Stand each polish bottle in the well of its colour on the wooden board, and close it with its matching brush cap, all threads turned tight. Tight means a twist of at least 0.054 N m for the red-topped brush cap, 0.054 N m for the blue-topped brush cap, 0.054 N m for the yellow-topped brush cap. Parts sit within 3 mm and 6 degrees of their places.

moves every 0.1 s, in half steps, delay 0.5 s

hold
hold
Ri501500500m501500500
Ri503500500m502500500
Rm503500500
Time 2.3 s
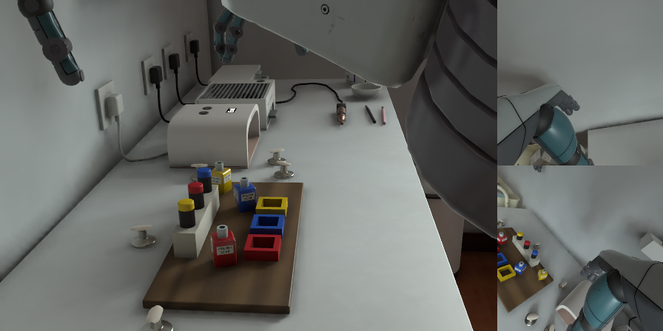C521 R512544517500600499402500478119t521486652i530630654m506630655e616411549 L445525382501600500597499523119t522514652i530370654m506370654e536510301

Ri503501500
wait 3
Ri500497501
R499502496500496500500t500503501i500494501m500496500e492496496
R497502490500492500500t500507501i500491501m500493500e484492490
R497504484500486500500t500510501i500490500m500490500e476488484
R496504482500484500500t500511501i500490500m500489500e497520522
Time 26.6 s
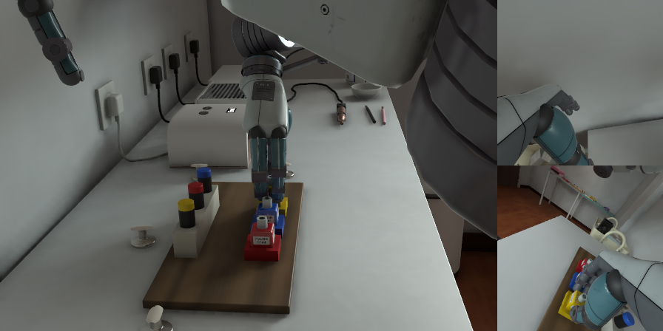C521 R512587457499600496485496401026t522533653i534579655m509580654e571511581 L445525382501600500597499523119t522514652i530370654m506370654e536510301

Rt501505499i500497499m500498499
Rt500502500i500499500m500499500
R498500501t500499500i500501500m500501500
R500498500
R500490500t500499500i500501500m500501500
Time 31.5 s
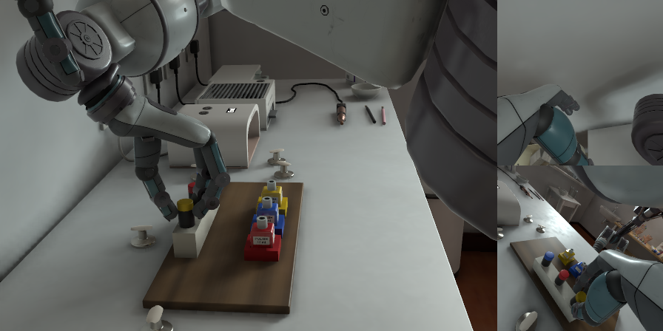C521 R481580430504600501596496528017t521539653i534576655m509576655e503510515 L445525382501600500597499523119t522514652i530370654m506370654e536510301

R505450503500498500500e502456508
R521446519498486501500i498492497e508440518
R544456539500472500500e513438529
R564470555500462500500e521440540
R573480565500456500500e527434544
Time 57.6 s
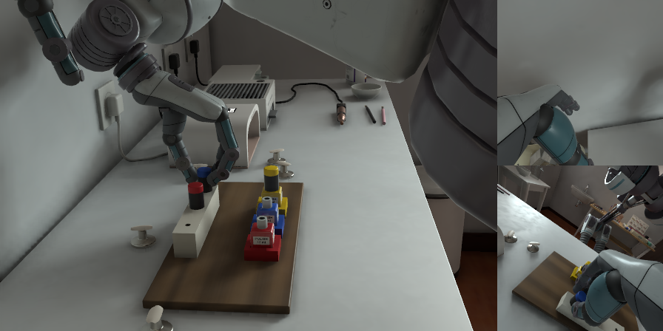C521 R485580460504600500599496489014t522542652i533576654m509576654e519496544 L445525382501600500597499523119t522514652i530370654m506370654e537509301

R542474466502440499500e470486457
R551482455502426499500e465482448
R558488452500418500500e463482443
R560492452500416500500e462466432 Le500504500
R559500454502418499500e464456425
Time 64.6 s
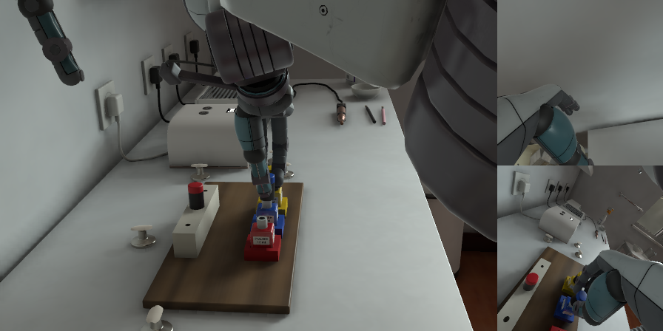C521 R509577441502600505526495596013t521542652i534575654m509576654e503481513 L445525382501600500597499523119t522514652i530370654m506370654e536510301

R500502500500482500500e499492498
R500502500500482500500
R500502500501484502500
R503506501501488502500
R500506500500492500500
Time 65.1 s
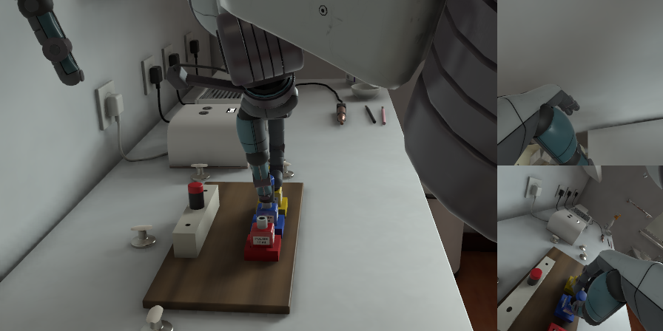C521 R509578440502600505513495599013t522542653i533575654m509575654e503482512 L445525382501600500597499523119t522514652i530370654m506370654e536510301

R500508500
R500508500500498500500
hold
hold
R498504501500524500500
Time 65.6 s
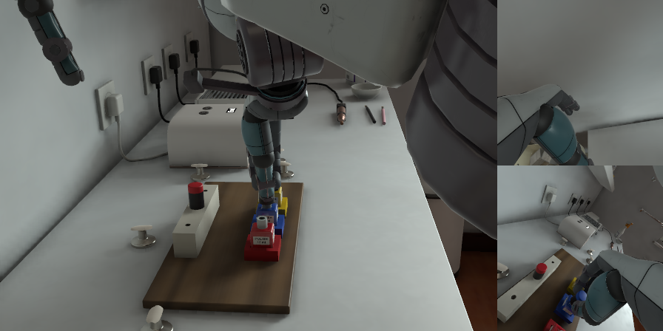C521 R509579440501600505500495600013t522542653i533575654m509575654e502481511 L445525382501600500597499523119t522514652i530370654m506370654e536510301

R498504501500550500500e501512508
R496504501500574500500
R494506502499592498500e508520531
R495506504499602498500
R495504504499604498500e523518558
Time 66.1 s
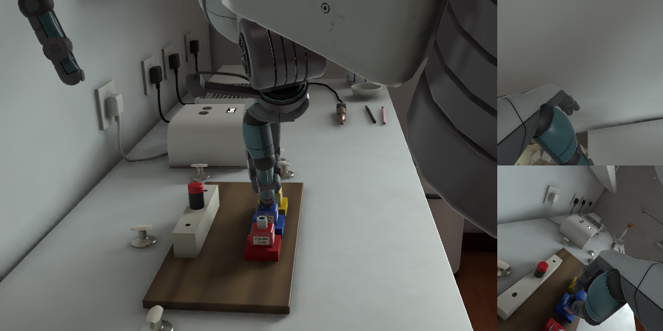C521 R509579440501600505506495600013t522542653i533576654m509575654e502482511 L445525382501600500597499523119t522514652i530370654m506370654e536510301

R497506505499606498500
R497506505499606498500e539518578
R497506505499606498500
R500506506500606500500e557514593
R502506508498608501500e569512598
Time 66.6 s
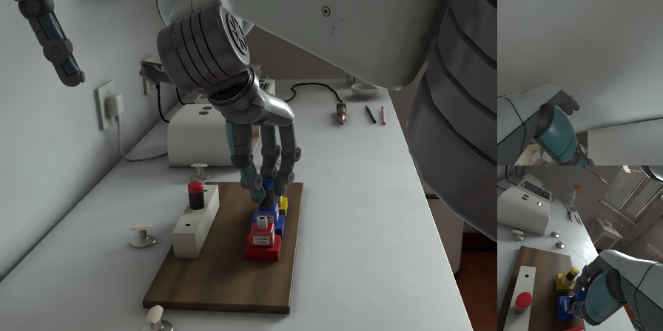C521 R509579441504600503577495564013t522543653i533576654m509575654e505486520 L445525382501600500597499523119t522514652i530370654m506370654e536510301

R502506506497608499500e581516602
R502506506497606499500
R504506507497604499500e590512593 L501502502
R504506505497600499500e589508583
R503506503496594501500
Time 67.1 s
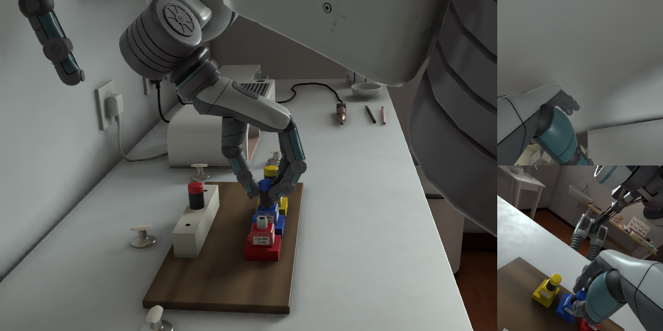C521 R509580442504600499596496473013t521542653i533575654m509575654e519490543 L445526382501600500597499523119t522514652i530370654m506370654e536511301

R504506501496580501500e573504557 Le500500500
R505506503498568501500
R503506501498560501500
R504506501497556499500
R504506501499556498500e537526524 Le500500500
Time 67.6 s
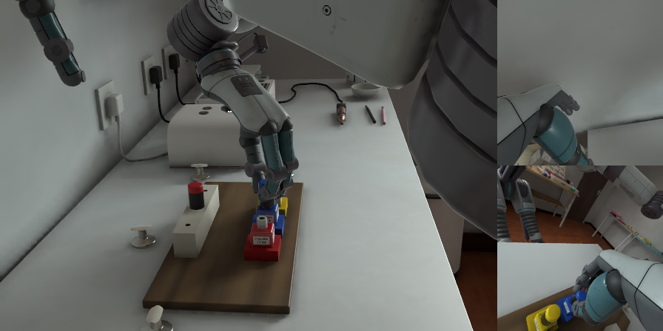C521 R509580443501600497536497407012t522543653i533576654m509575654e541492565 L445525382501600500597499523119t522514652i530370654m506370654e536510301

R503506501500552500500
R503504501498534501500e521524512 Le500500500
hold
Rt501514496
hold
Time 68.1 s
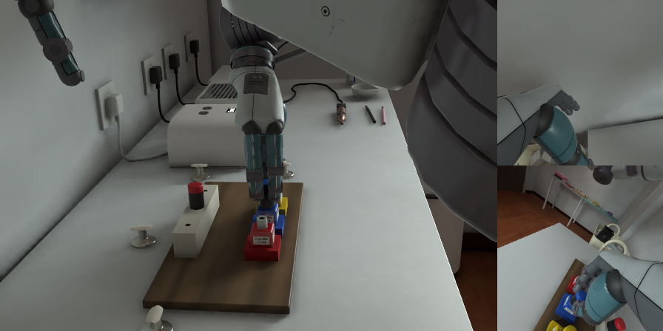C521 R509580443499600497480496402013t521543653i533576654m509575654e553494573 L445525382501600500597499523119t522514652i530370654m506370654e536510301

Rt500510497i499494498m500495498
R500504500t500504499i500498499m500498499
Rt500499500i500501500m500501500
hold
R500502500500496500500t500499500i500501500m500501500
R501502502500478500500t500499500m500501500
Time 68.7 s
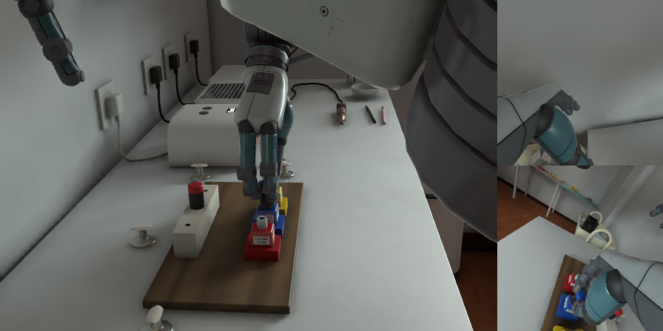C521 R510580443498600496466496406013t521542653i533576654m509575654e555497574 L445525382501600500597499523119t522514652i530370654m506370654e536510301

R499504503500460500500t500497500i500503500m500503500
R497504503500448500500t500493500i499506500m500506500
R496500501500442500500m500506500
R496498501500440500500i500503500m500503500
R496498499500434500500
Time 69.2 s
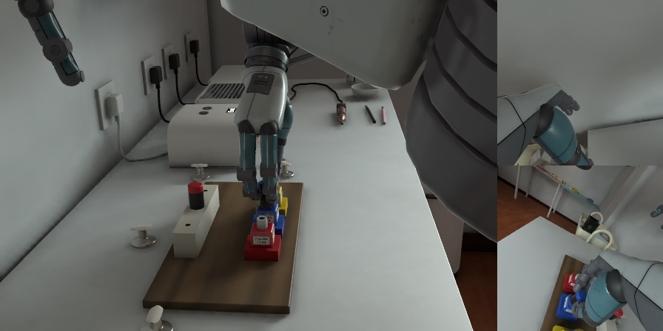C521 R510580443498600496472495404017t521541653i534578654m509577654e555497574 L445525382501600500597499523119t522514652i530370654m506370654e536510301

R496500499500422500500i501499501
R496500499500410500500t500499501e420498439
R495500497502402499500i500499500
R494500495503398501500m500500501e405490413
R496500493503396501500
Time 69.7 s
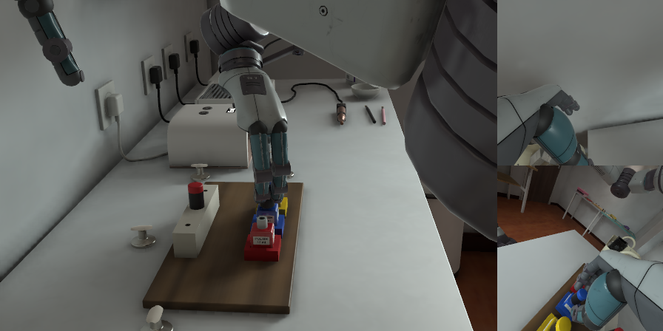C521 R509580444500600495533495406029t521534653i534583654m509583654e546496569 L445525382501600500597499523119t522514652i530370654m506370654e536510301

R498500494504394501500e411488398
R499500496504394501500
R496498495503394503500e434484405
R500500494503394503500
R502500493503394503500e449480413
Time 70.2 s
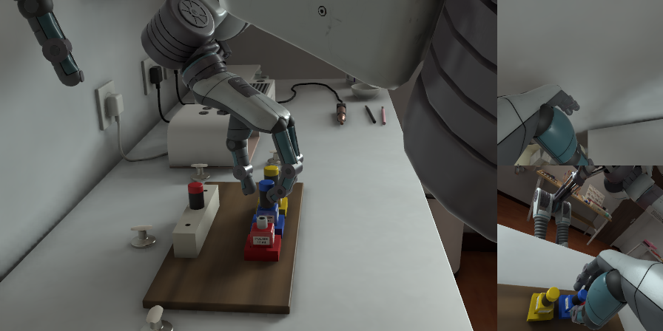C521 R508580443503600495591495460029t521533654i534582654m509583655e524496550 L445525382501600500597499523119t522514652i530370654m506370654e536510301

R503502497504396505500
R499498498504396505500e472480438
R501496497504396505500
R505500496502404506500e484472457
R506502498501422504500e490450463 Le499508498
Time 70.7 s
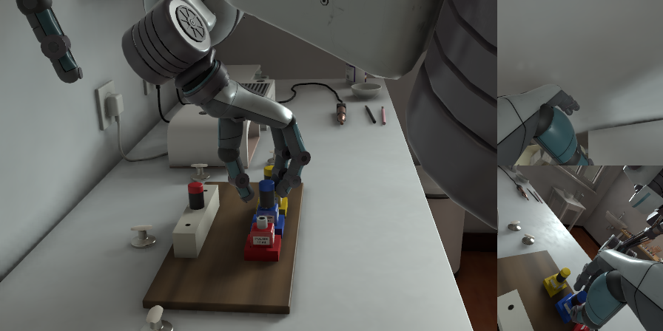C521 R509580441505600499584496554029t521533654i534582654m509583655e508493526 L445525382501600500597499523119t522514652i530370654m506370654e536510301

R499498498501444504500e496430468
R500498500501472502500
R500498500
hold
R498500501501500502500
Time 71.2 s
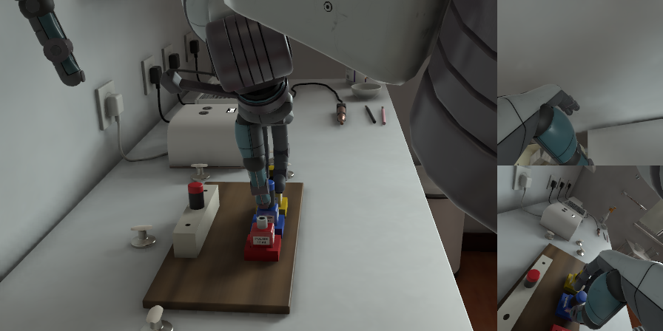C521 R509580441502600503513497599029t521533654i534582654m509583655e503485514 L445525382501600500597499523119t522514652i530370654m506370654e536510301

hold
hold
R502498499t500504500i500498501m500497500
R502494499t500506500i500495501m500494500
Rt500506500i500495500
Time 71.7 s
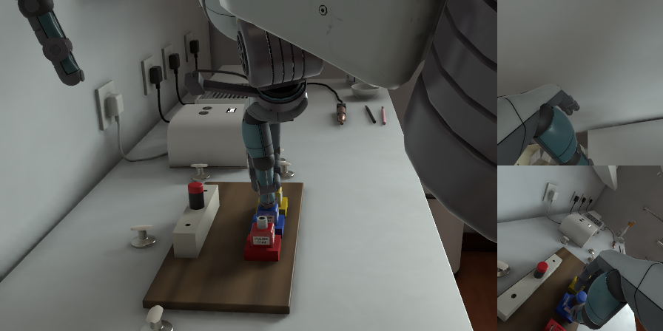C521 R509580441500600503500497600029t521533654i534582654m509583655e503480512 L445525382501600500597499523119t522514652i530370654m506370654e536510301

Rt500506500i500493500m500494500
Rt500501499i500497499m500499499
R498502501500504500500t501506498i499495498m500497498
R498502501500522500500t501512496i499494497m500495497
R498502501499546498500t502518495i499492498m500492497e501510508
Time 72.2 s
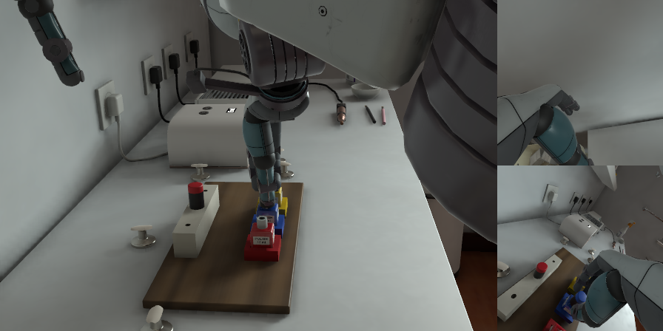C521 R509579441500600503500497600019t521539654i534578655m509577655e503480512 L445525382501600500597499523119t522514652i530370654m506370654e536510301

R498502501499572498500i499492498
R499502503500590500500e508516527 Le501496497
R499504503499600498500
R497502503499604498500e521518554 Le498500501
R499502503499604498500
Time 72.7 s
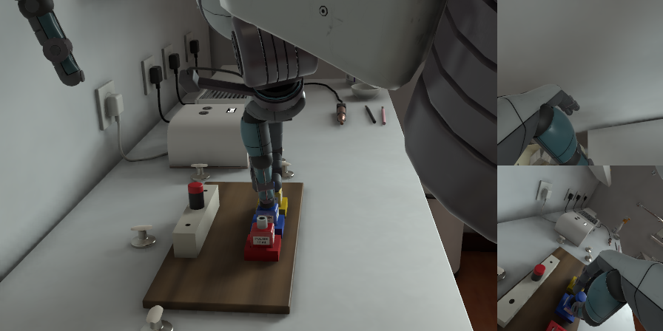C521 R509579441501600503517497598013t521542653i534575654m509575654e503481512 L445525382501600500597499523119t522514652i530370654m506370654e536509301

R499502503499604498500e537516576
R499502504497604499500
R501502504497606499500e557512593
R501502504497606499500
R501502504498604501500e575514598
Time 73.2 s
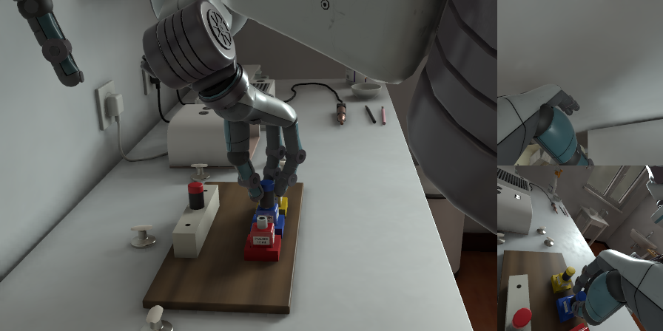C521 R509579441503600502592497539013t521542653i534575654m509575654e507486524 L445525382501600500597499523119t522514652i530370654m506370654e536509301

R503504503498604501500e581512596
R503504503498604501500 Le499506503
R503502503498598501500e589508583
R504502501496590501500
R504502499496580501500e569502554
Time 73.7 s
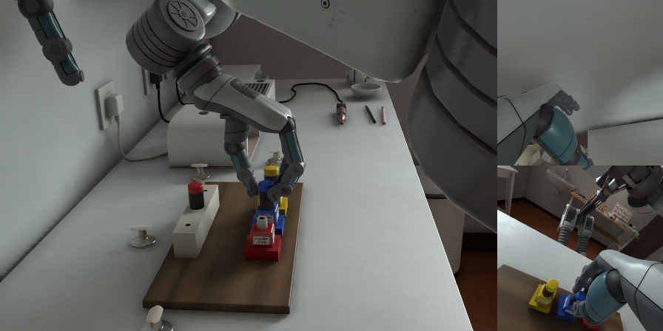C521 R509579442503600500589497454013t521542653i534575654m509575654e523489547 L445525382501600500597499523119t522514652i530370654m506370654e536509301

R503502501498568501500
R504504499499560503500
R504504499499556503500e541520529
R504502499499554503500e538536528 Le500502500
R502502499498550501500
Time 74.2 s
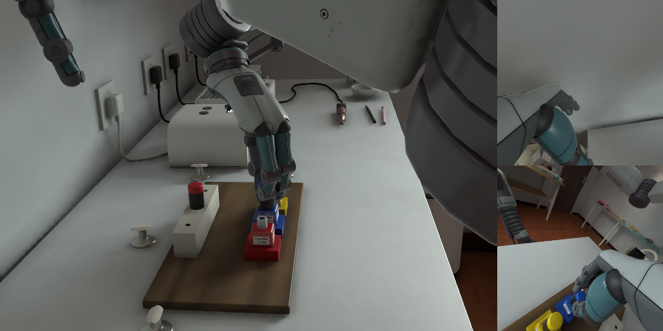C521 R509580443501600498516498401013t521542653i534575654m509575654e543490566 L445525382501600500597499523119t522514652i530370654m506370654e536510301

R500502500498530501500e518522511
hold
R502502499501500502500
hold
hold
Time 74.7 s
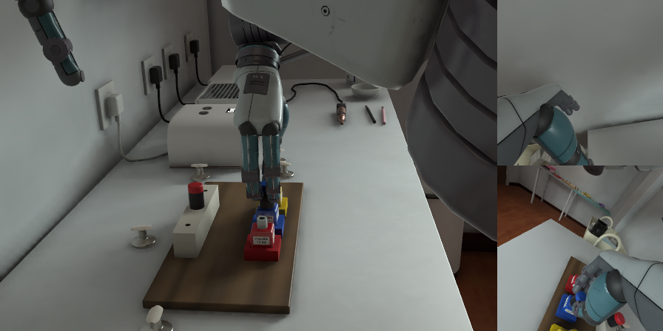C521 R509580443500600498470498405013t521542653i534575654m509575654e553495573 L445525382501600500597499523119t522514652i530370654m506370654e536510301

R500500500t502511497i499494498m499494498
Rt501503499i500498499m500498499
Rt500499500i500501500m500501500
R500500500500496500500
R500502500500478500500i500501500m500501500
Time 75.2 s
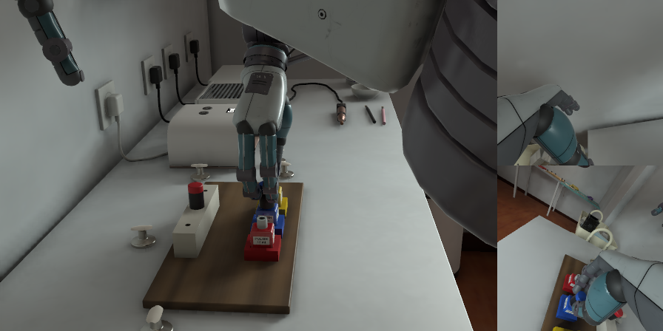C521 R509580442499600497466497406013t521542653i534575654m509575654e554496574 L445525382501600500597499523119t522514652i530370654m506370654e536510301

R500502500500456500500t500499500i500501500m500501500
R496502501502444499500t500497500i500503500m500504500e473504481
R496502501502438499500t500493500i499507500m500507500e466518479
R497502499499436498500i499506500m500507500
R497502499499430498500i500503500m500503500
R497500499500418500500
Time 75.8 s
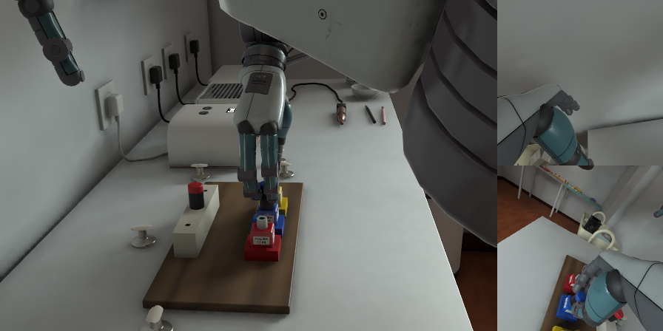C521 R510580442499600497477497403016t521540653i534577655m509577654e552496572 L445525382501600500597499523119t522514652i530370654m506370654e536510301

R497500497502406499500
R497500497501398497500e407500418
R497500497501392497500
R497500497502390499500e410496402
R497500497503390501500
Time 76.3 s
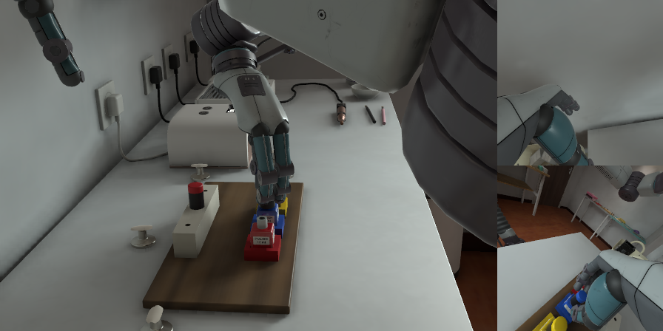C521 R509580442501600497537497407030t521534653i534583655m509584654e540499565 L445525382501600500597499523119t522514652i530370654m506370654e536510302

R499500496503390501500e426480400
R499500496503390501500e436472403
R499498496503390503500e445472406
R501500497503390503500e456480422
R500500500503390503500
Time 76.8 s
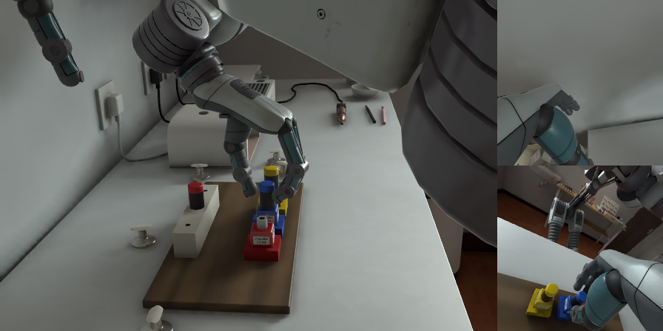C521 R509580442504600498597496477029t521533653i534583655m509583654e518499542 L445525382501600500597499523119t522514652i530370654m506370654e536510301

R500498500503398503500e475472447
R499498498501416504500e483444453
R499498498501440504500e487438460
R500496500501468504500
hold
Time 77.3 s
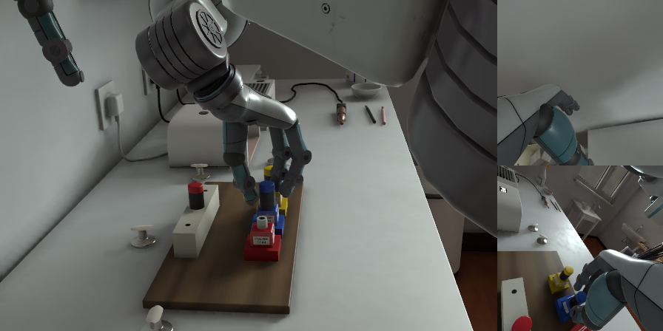C521 R509580441504600500571497571029t521533653i534583655m509583654e505495522 L445526382501600500597499523119t522514652i530370654m506370654e536510301

hold
hold
hold
R499498498t500501500
R499496498t500504500i499496500m500497500
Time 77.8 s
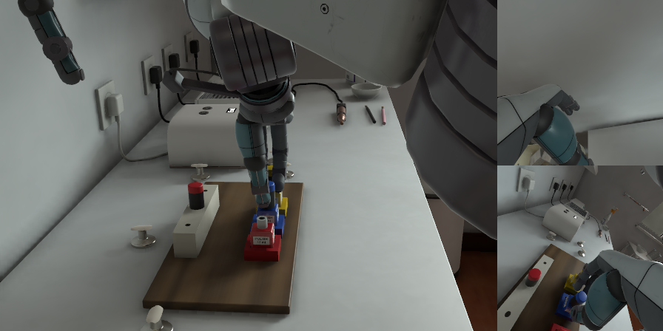C521 R510580441502600503521497598029t521533653i534583655m509583654e503485514 L445525382501600500597499523119t522514652i530370654m506370654e536510301

Rt500505500i499495500m500493500
Ri500495500m500490500
Rt500503500i500495500m500496500
R500502500500504500500t500503500i500495500m500496500
R500502500500524500500t500498500i500498500m500501500e500500500
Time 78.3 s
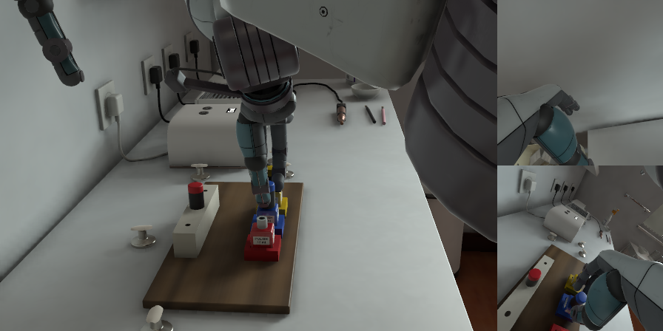C521 R509580441501600503522497598029t521534653i534583655m509583654e503485514 L445525382501600500597499523119t522514652i530370654m506370654e536510301

R498502501500548500500t500503499i500499499m500497499
R496502501499574498500t501508498i499498499m500495498e508514525 Le498498501
R497504503499594498500t502513496i499495498m500493497
R497502503499604498500t502513496e524518557 Le500502500
R497502503499608498500t501514496i499493498m499492497
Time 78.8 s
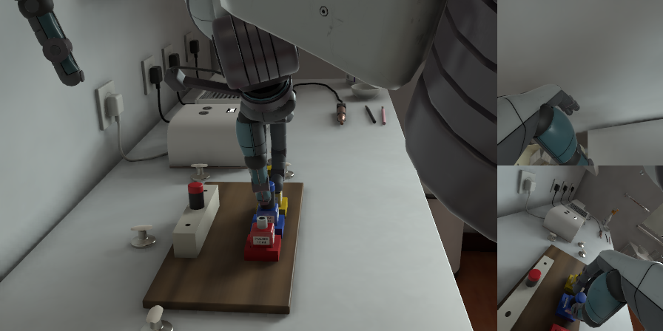C521 R509579441501600503525497597016t521539653i534575655m509575654e503485514 L445525382501600500597499523119t522514652i530370654m506370654e536510301

R499500503499608498500e542516579
R499500504499608498500e554512592
R499502504498608501500
R501502504498608501500e573510599
R504502505497604499500
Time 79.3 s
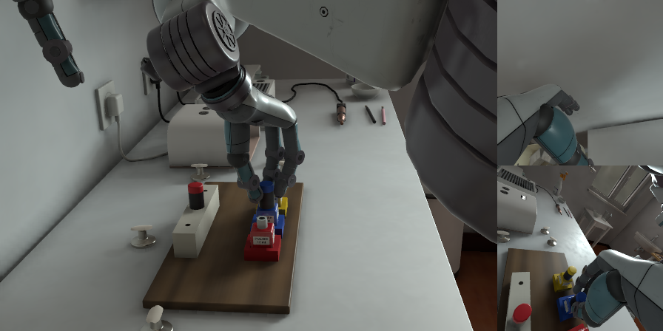C521 R509580441503600502586497551014t522541652i533574654m509575654e508489526 L445525382501600500597499523119t522514652i530370654m506370654e536510301

R501500504496596499500e580508586
R501502502496578501500
R500500500496560501500
R502500499498550501500
R503502501498544501500e540500534
